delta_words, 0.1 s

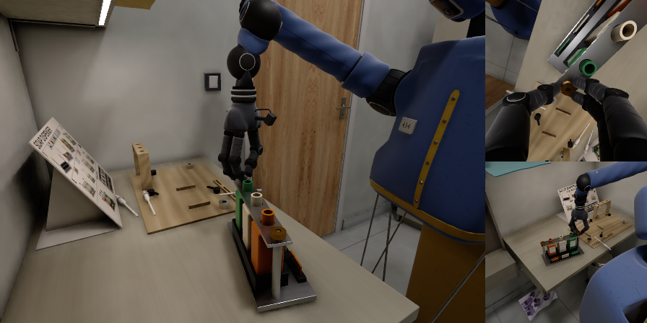R 2 235 628, 0 100 -1, -61 -1 -79, 19, tips 0 -21 177, 15 21 178, -15 21 178. Base. Camera 401, 0 31 95, 100 0 0

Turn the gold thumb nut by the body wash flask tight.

R left 1 up 3 away 1 ccw 24 open 6t500497500i500503500m500503500 B500500500
